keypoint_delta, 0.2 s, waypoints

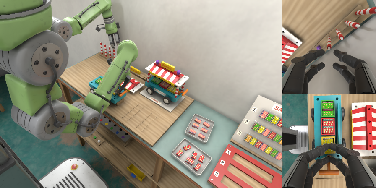R -97 620 690, -23 95 20, 64 0 76, 0, tips 18 -5 147, 18 7 147, -18 6 147, -18 -6 146. L -133 586 1061, 21 98 1, -10 1 100, 20, tips 18 18 147, 18 -18 147, -18 -18 146, -18 18 147. Base. Camera 732, 3 69 72, 100 -4 0

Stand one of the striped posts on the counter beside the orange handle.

R499512499499500499499500499t500504498i500493497m500495498r500506498 L500500500500500495500500504i500500500m500499500r500500500 B500500500
